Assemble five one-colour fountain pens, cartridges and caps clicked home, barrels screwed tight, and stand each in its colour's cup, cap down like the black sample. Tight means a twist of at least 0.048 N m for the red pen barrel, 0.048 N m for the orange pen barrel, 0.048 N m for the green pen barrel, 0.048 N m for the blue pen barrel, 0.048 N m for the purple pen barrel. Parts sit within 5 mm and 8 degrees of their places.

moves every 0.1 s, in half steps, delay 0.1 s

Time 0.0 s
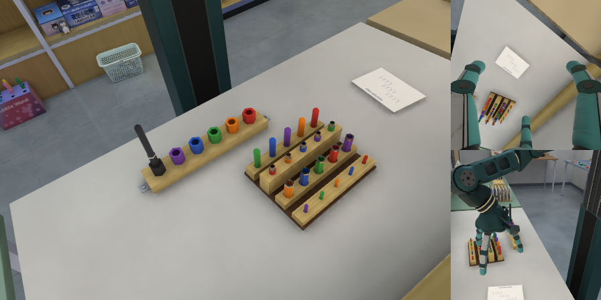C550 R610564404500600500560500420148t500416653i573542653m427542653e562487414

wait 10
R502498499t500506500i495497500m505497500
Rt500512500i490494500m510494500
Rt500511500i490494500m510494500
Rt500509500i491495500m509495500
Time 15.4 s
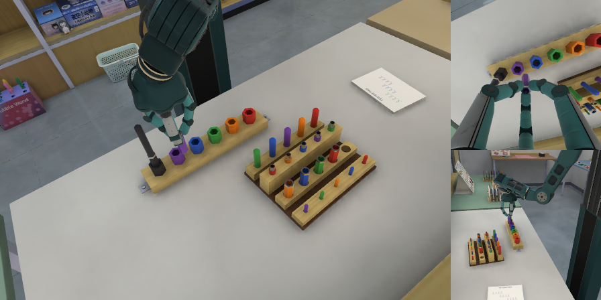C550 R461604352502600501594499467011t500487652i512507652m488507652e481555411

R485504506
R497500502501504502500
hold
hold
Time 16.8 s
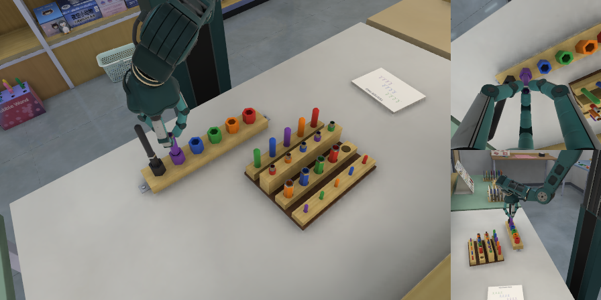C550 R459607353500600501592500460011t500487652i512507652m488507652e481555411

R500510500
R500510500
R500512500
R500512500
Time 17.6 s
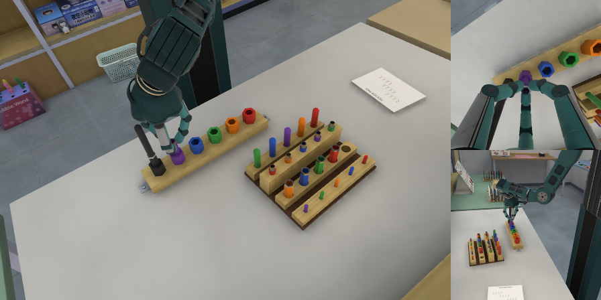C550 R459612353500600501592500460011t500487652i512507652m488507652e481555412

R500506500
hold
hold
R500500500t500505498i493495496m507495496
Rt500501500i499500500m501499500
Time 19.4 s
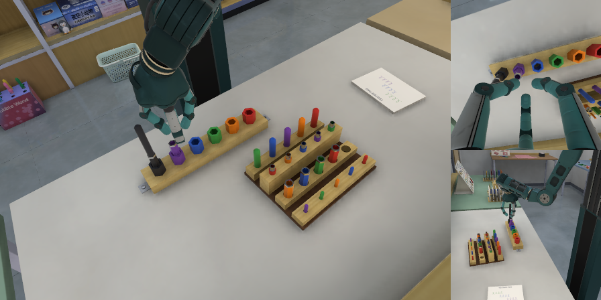C550 R465602353500600500599500487025t500479652i518510652m482510653e484557415

R548496495500466500500
R549500497500466500500
R550502494499464498500
R553504495499464498500
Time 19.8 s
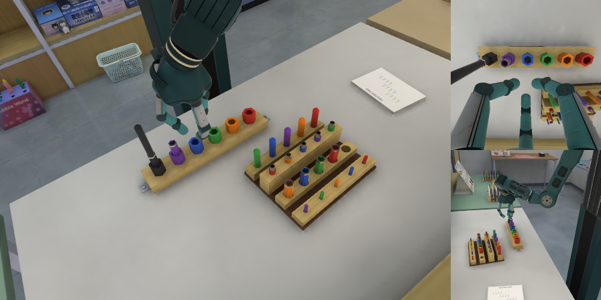C550 R475601352499600500599500513025t500479652i518510652m482510653e487558418

R553504495500464500500
R553506495500464500500
R554506494499464498500
R555506496499464498500
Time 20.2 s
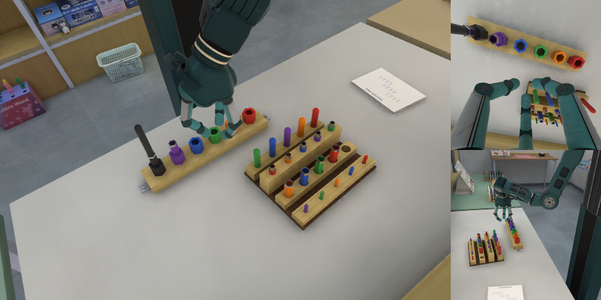C550 R487602351499600500592500539025t500479652i518510652m482510653e489559421

R554506497500464500500
R553506495500464500500
R553506495500464500500
R554506494499464498500
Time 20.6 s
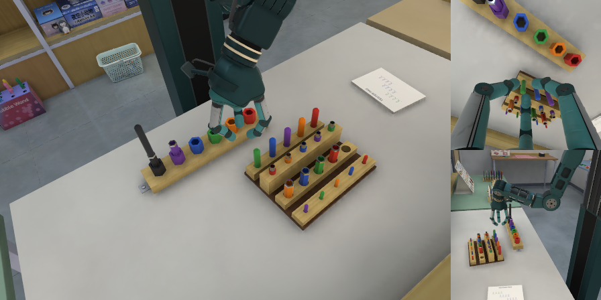C550 R498603350499600500578501562025t500479652i518510652m482510653e492559422

R554506494499466498500
R554506494499464498500
R554506494500464500500
R553506495500464500500
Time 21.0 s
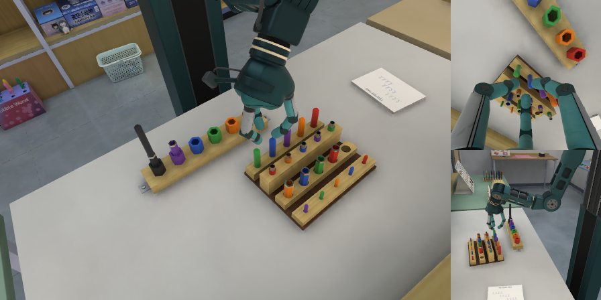C550 R510605349499600500559500581025t500479652i518510652m482510653e494558422

R553506495501464497500
R553506495501464497500
R553506495500464500500
R553506495500466500500
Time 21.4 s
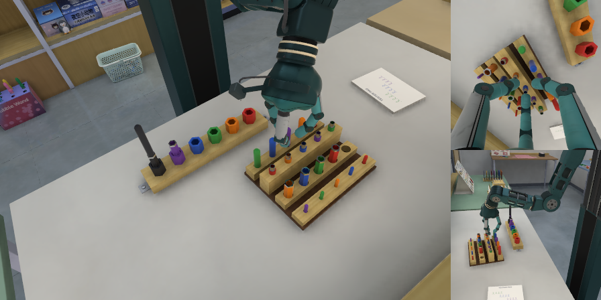C550 R521606348500600500536500593025t500479652i518510652m482510653e497558421

R551506496499466498500
R549506497499468498500
R546508496500468500500
R545508495500470500500
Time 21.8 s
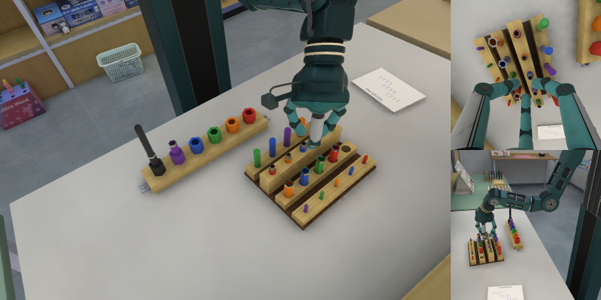C550 R532608347499600500512500599025t500479652i518510652m482510653e500557420

R544508496499472498500
R537510497499474498500
R529514497499480498500
R518512499499488498500
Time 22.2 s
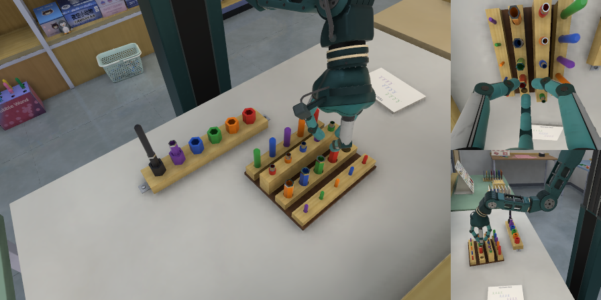C550 R541610346499600500491500600025t500479652i518510652m482510653e502556418

R506508499
R500504500
hold
hold
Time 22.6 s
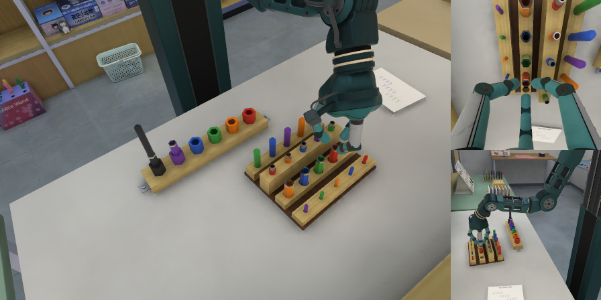C550 R542611346500600500488500599025t500479652i518510652m482510653e502556418

hold
R500510500
R498518501
R498524501
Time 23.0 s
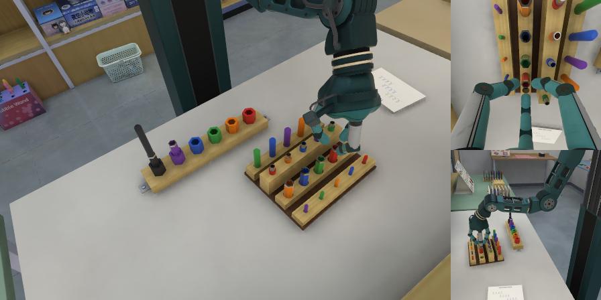C550 R542613346500600500488500599025t500479652i518510652m482510653e502556418

R500524500t500502500i498499500m503499500
R500518500t500504500i496498500m504497500
R500508500t500504500i496498500
Rt500504500i496497500m505497500
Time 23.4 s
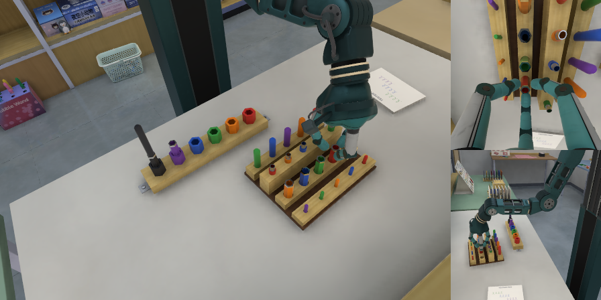C550 R542617346500600500488500599018t500482652i515509653m485509653e502556418

Rt500504500i495497500m505497500
R500500500t500504500m505497500
Rt500501500i498499499m502499499
Rt500504498i493496496m507496496
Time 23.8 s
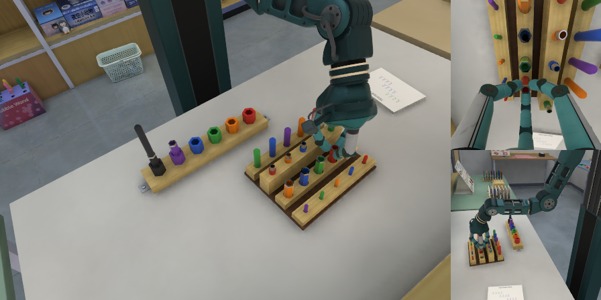C550 R542617346500600499488501599013t500484653i513507653m488507654e502556418

R500502500503500501500t500508495i488493492m512493492
Rt500511494i486492491m514492491
R499500498500500500500t500510495i487492492
hold
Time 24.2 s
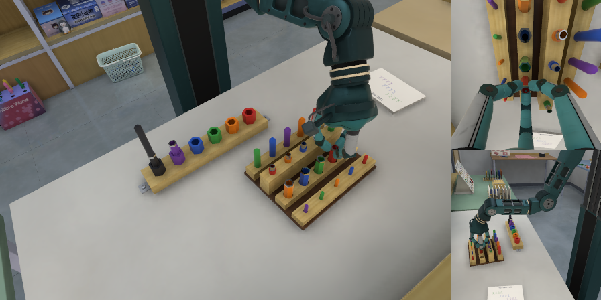C550 R542617346500600500488500599011t500485652i512507652m489506652e503555418

hold
hold
R500472500
R499444503
R490428510500508500500
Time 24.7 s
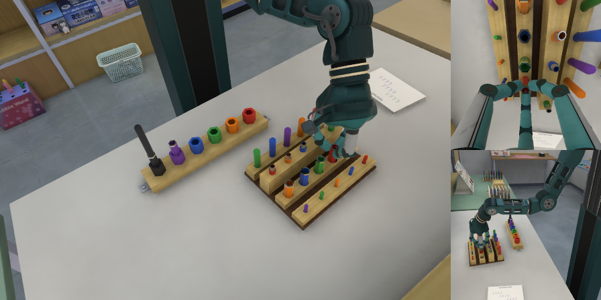C550 R542613346500600500488500599011t500485652i512507652m489506652e502556418

R477428520500518500500
R468442528500526500500
R462462534501530502500
R458478536503532501500
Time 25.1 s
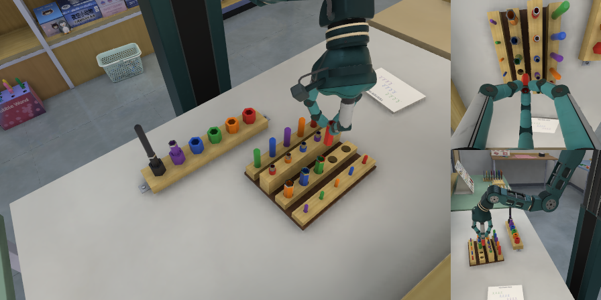C550 R537600350500600499502501600011t500485652i512507652m489506652e500557422

R457488537503534501500
R455494538501534502500
R457498537500534500500
R455500538500534500500
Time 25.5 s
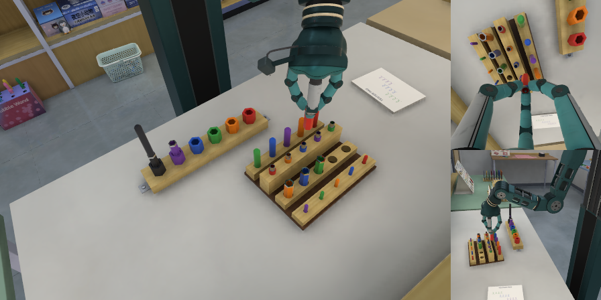C550 R527597358500600500526500596011t500485652i512507652m489506652e495560428

R455502538501534502500
R455504538501534502500
R455504538501534502500
R457504537501534502500
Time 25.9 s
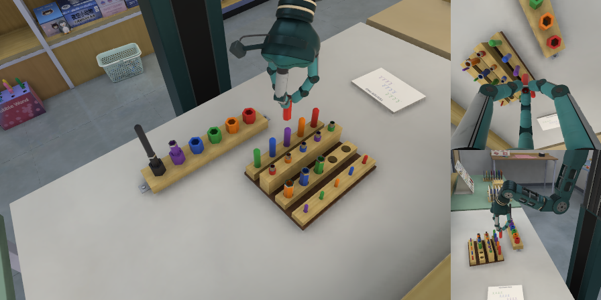C550 R518598366500600500550500587011t500485652i512507652m489506652e491561434

R458504536502534499500
R458506536502532499500
R460508535501530502500
R462510534501530502500
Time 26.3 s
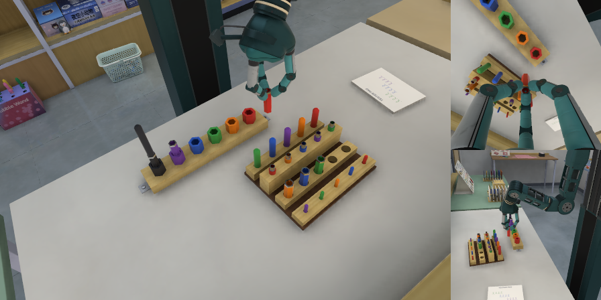C550 R509599374501600500569499572011t500485652i512507652m489506652e486562440

R464514530501528502500
R468520525501524502500
R477524520500518500500
R487520510
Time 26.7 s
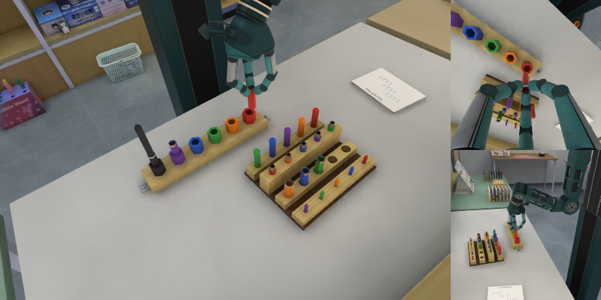C550 R501602380500600500582500557011t500485652i512507652m489506652e483562445

R495512503
R500506500501500502500
hold
Ri488492493m513492492
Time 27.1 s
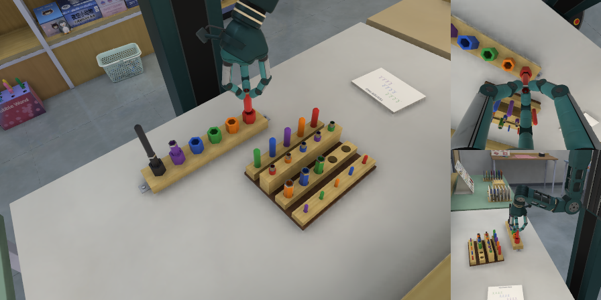C550 R500605381500600500583500555011t500485652i512507652m489506652e483562446

hold
hold
R500502500
R502504499
R503508501
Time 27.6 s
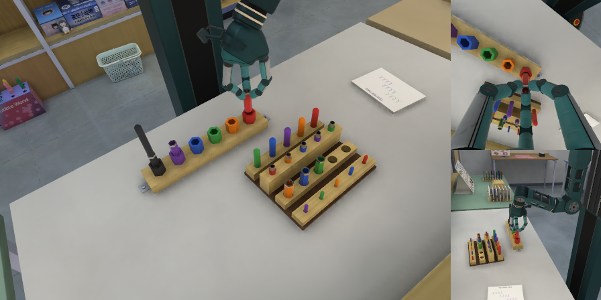C550 R500605381500600500583500555011t500485652i512507652m489506652e483562446

R501510502i488492493m512491492
R500512500i488492493m512491492
R500512500499500498500i488492493m512491492
R500510500i488492493m512491492
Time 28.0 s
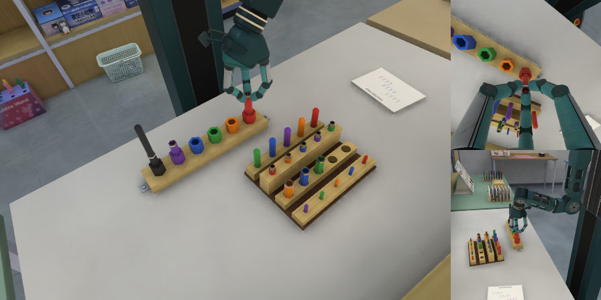C550 R501608381500600500583500555011t500485652i512507652m489506652e483562447

R498510501i488492493m512491492
R500512500i488492493m512491492
R500512500i488492493m512491492
R500512500i488492493m512491492
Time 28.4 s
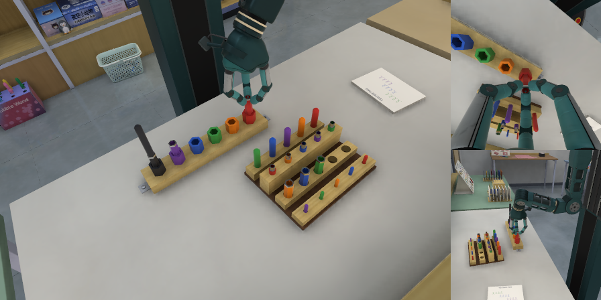C550 R501610381500600500583500555011t500485652i512507652m489506652e482562447

R500512500i488492493m512491492
R500512500i489492493m512491492
R500510500i489492493m512491492
R500510500i489492493m512491492
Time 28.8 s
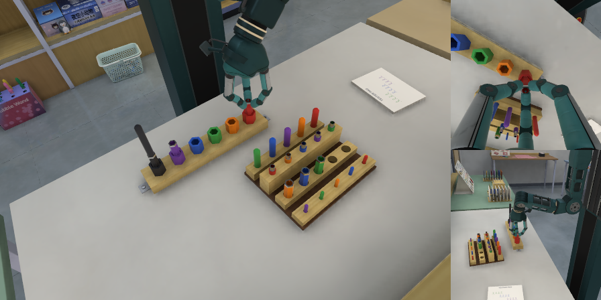C550 R500613381500600500583500555011t500485652i512507652m489506652e482562447

R500508500i488492493m512491492
Ri488492493m512491492
R500500500i489492493m512491492
Ri489492493m512491492
Ri489492493m512491492
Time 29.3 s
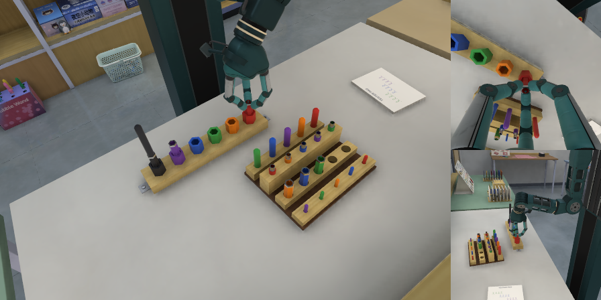C550 R500613381500600500583500555011t500485652i512507652m489506652e482562448

Ri489492493m512491492
Rt500510495i489492493m512491492
Ri489492493m512491492
Rt500506497i493495496m507494496
R500500500t500501500i499499500m501499500
R500500500501500502500t500499500i501500500m499500500
R500500500t500498500i501501500m499501500
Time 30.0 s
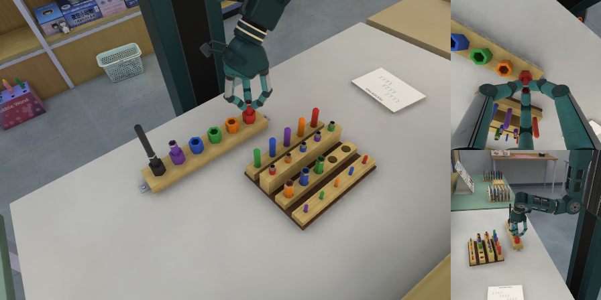C550 R500613381500600500583500555013t500485652i513507652m488507653e482562447

R500500500i502501499m499501499
R500498500t500498500m498501500
R500496500t500496500i503502500m497502500
R500494500t500497500i503502500m496502500
